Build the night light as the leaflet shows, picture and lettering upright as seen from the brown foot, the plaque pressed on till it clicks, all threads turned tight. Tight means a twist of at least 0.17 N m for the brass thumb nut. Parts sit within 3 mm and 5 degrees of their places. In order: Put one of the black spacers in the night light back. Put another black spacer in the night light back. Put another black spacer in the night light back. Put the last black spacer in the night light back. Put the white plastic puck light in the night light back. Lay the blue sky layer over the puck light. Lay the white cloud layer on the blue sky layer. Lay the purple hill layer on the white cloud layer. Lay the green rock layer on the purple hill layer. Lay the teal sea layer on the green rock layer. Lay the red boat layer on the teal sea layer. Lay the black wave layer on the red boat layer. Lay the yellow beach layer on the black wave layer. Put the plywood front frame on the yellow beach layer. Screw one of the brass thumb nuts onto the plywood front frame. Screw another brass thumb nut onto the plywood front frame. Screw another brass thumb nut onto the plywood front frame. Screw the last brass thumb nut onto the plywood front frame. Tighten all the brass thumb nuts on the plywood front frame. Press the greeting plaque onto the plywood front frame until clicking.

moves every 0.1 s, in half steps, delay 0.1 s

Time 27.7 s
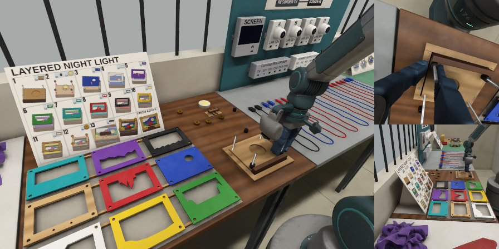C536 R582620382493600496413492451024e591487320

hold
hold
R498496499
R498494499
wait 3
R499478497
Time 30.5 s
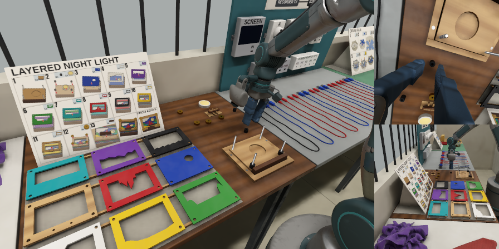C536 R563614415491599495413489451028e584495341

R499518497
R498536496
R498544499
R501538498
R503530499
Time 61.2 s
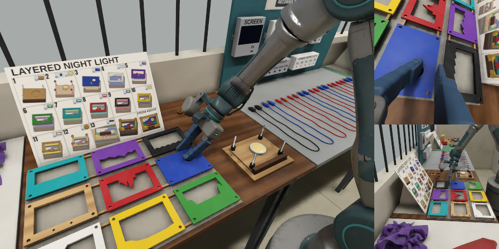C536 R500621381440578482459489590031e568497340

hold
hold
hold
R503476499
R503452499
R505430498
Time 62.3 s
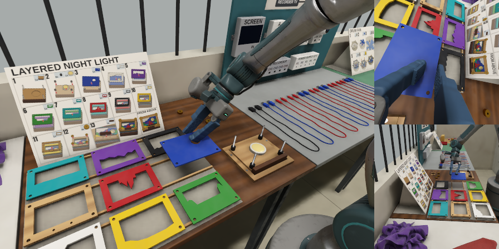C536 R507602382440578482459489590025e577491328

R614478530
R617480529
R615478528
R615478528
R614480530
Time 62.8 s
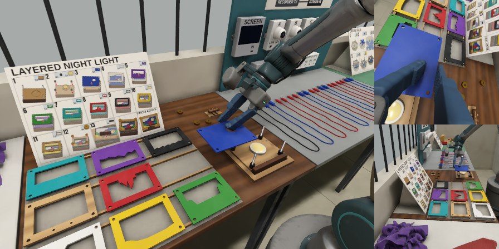C536 R536596390440578482459489590025e587489326

R608482529
R587492521
R561506514
R533528507
R512544502
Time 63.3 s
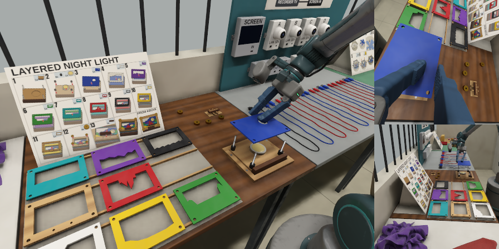C536 R560593396440578482459489590025e594490329

R503536499
R501516498
hold
R499498497
hold
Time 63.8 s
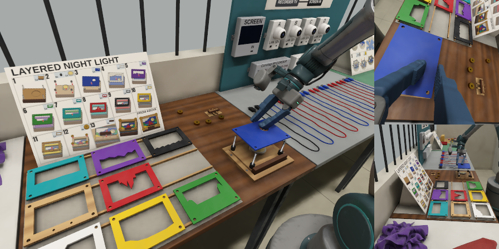C536 R562600397440578482459489590025e595492334

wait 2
R501508498500496500500
R502518497497492501500
R501520498
R501516498500498500500
R501514498
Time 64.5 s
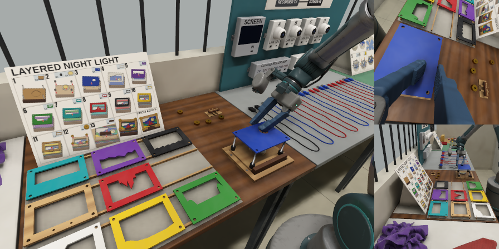C536 R562604397441578479455491589025e595493337

R499514497
hold
R499502497
hold
hold
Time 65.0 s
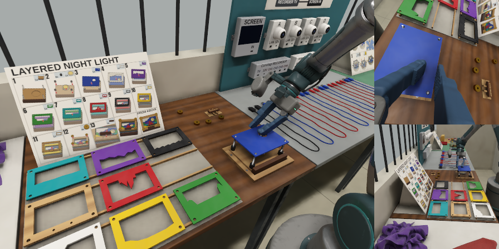C536 R562607397441578479455490589025e595494339

R500510500
R500524500
R499534497
R499536497
R499528497
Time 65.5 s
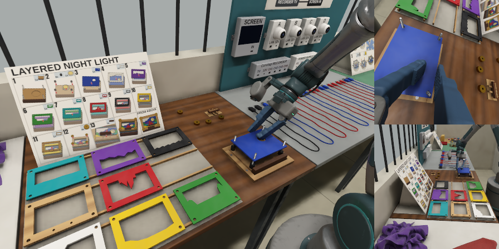C536 R562613397441578479455490589025e596495342

R501518498
hold
hold
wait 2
R498498499500500500510
R498498499500500500505
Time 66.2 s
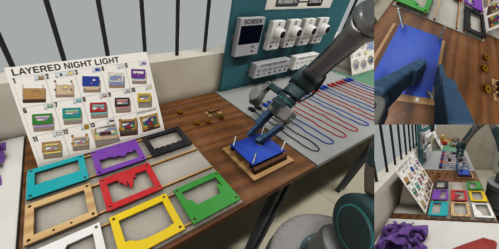C536 R563616397441578479455490589025e596497345

hold
hold
hold
R499494497
R499490497
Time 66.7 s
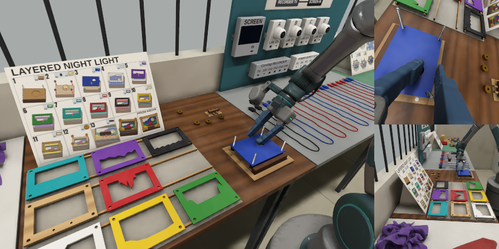C536 R562616397441578479455490589030e596497345

hold
hold
hold
R499474497
R499446497
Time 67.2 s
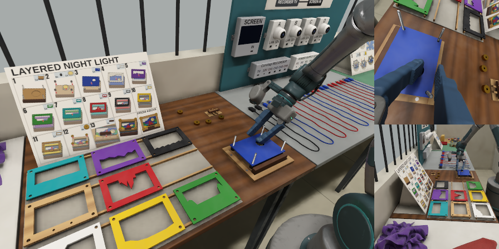C536 R562615397441578479455490589030e596497344

R499420497
R492414493501500498496
R466436475503500495500
R435466453505500491500
R413492436506500490500
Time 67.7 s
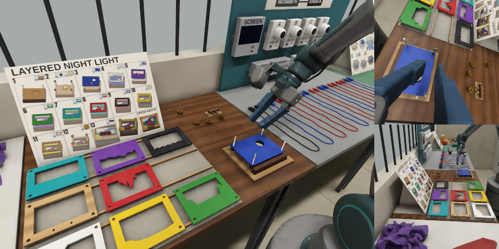C536 R558598394443580481455490589026e594490331

R402504427509500489500
R397510424510500487500
R397508424508502486500
R399508424508502486500
R399508423510500487500
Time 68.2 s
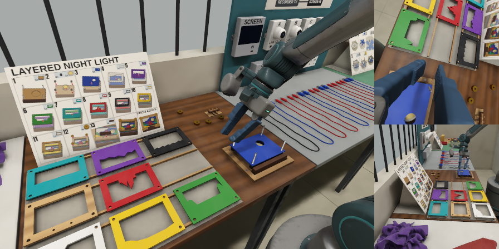C536 R532599375453588487455489588026e587486313

R399510424510500487500
R399510423510502487500
R398508425510502487500
R398506426509500489500
R397508426509500489500
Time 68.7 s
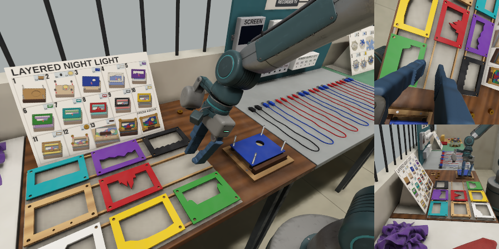C536 R504602356466594496454487588026e583485305

R399510424507500488500
R397508423507500488500
R396508425510502487500
R397508426510502487500
R398508425509500489500
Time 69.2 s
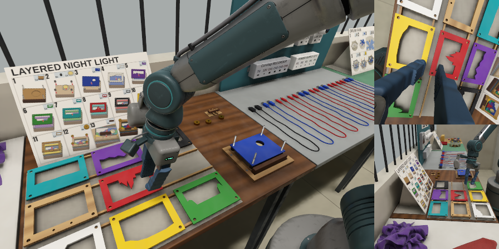C536 R477604336478597504453485587026e567488306

R398508425507500488500
R400506426507500488500
R403506428509500489500
R412510433509500489500
R436526452
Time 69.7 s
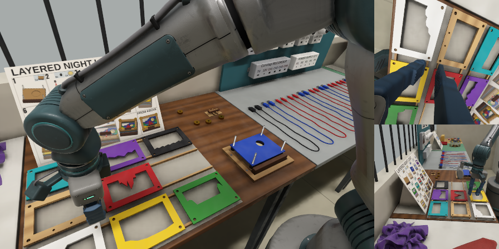C536 R450607317490599512451485586026e543497301

R465538473502500497500
R488528489
R498512496
hold
hold
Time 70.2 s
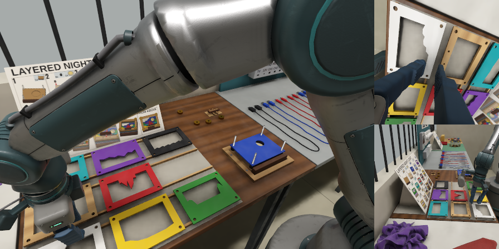C536 R443613312493599514451485586026e531505298

R503498499
hold
hold
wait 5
R502514497
R500530493501502503500
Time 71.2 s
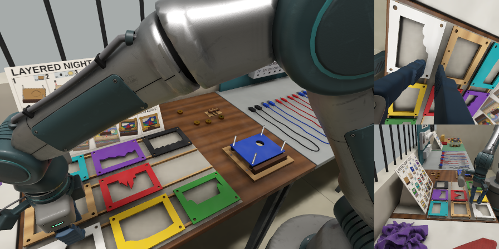C536 R443614312493599513451485586026e531504299

R500534493
R500526496
R501522498
R501520498
R503512499
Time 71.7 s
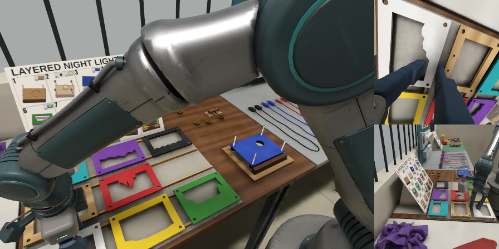C536 R442622311492599514452484586026e528507298

hold
hold
hold
R501496498500500500474
hold
hold
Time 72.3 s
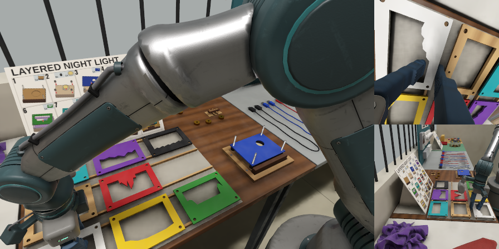C536 R442623311492599514452484586026e527507298

hold
hold
hold
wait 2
R503474499
R506452501
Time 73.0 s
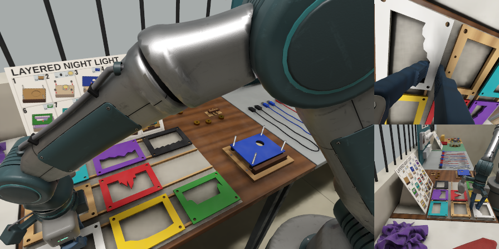C536 R442623311492599514452484586019e527508298

R528444516
R554452535
R577464555
R594476566
R602482571
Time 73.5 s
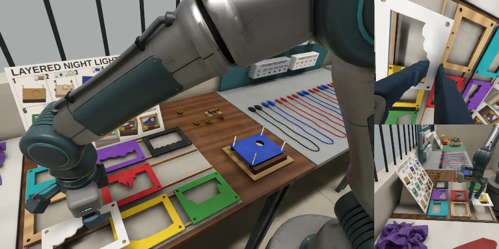C536 R454612320491599514452484586019e539499301

R603482570
R603482570
R602482571
R602482571
R604484572
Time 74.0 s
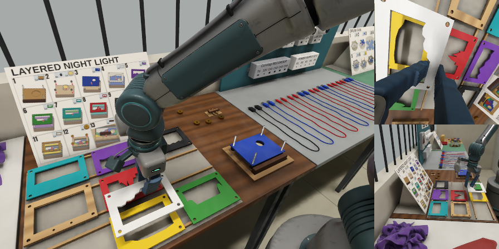C536 R481608339491599513452484586019e559490306

R604482572
R602482571
R603482570
R602482571
R602482571
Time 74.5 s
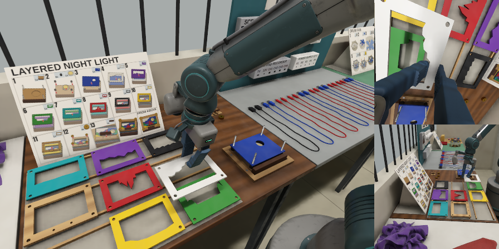C536 R508604358491599514452484586019e577486305

R602482571503500499500
R604482572
R604482573
R602482572
R602482572
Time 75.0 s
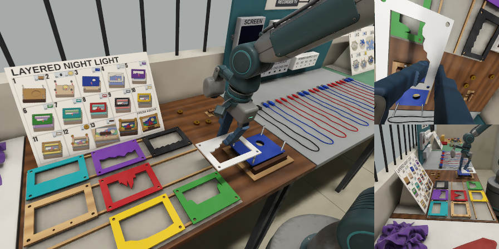C536 R535600377490598514452483586019e587484303

R601482573
R599484572
R590488565
R575494554
R547518534
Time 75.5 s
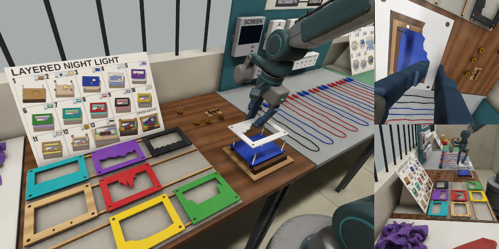C536 R560596395491598515452483586019e589485306

R523538516
R507534504
R500514500
hold
hold
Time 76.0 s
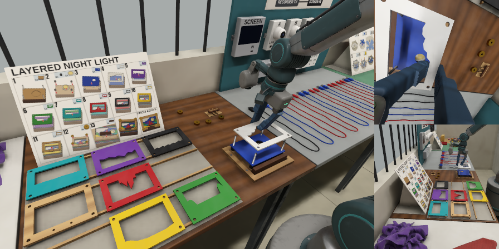C536 R564602398492598515452483586019e588485312

R501500498
hold
R501498498
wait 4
R498498499
hold
R499498497
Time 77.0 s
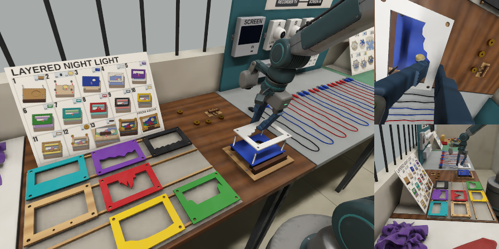C536 R564603398492598515452483586019e588485312

hold
hold
R499508497
R499518497
R499520497
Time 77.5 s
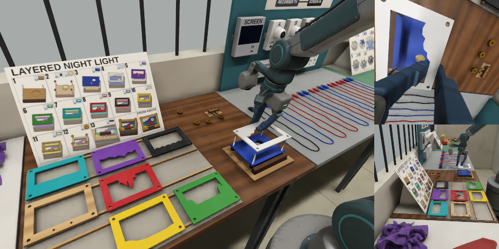C536 R564604398492599515452483586019e588486312

R499516497
R501514498
R501514498
hold
hold
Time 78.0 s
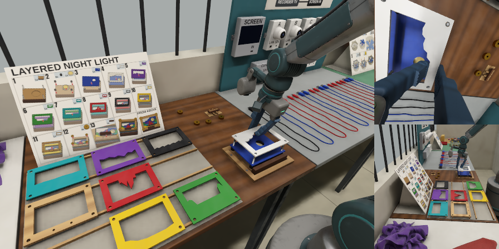C536 R564609398492599515452483586019e587486316

hold
R501516498
R501534498
R501538498
R501526498
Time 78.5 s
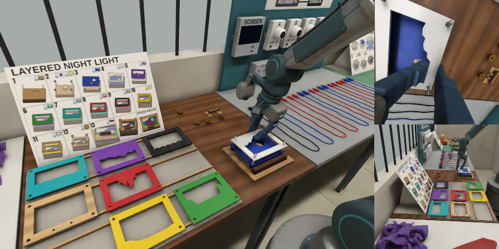C536 R564614398492599515452483586019e587487318

R501512498
hold
hold
R499498497501500498510
R499498497501500498505
hold
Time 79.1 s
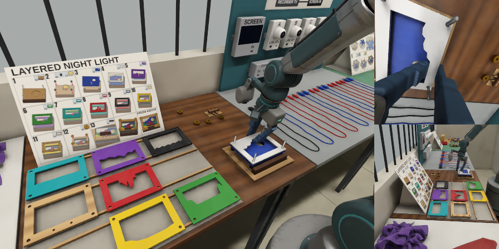C536 R564616398492599515452483586019e586487321

hold
hold
R500496500
R500494500
R501494498
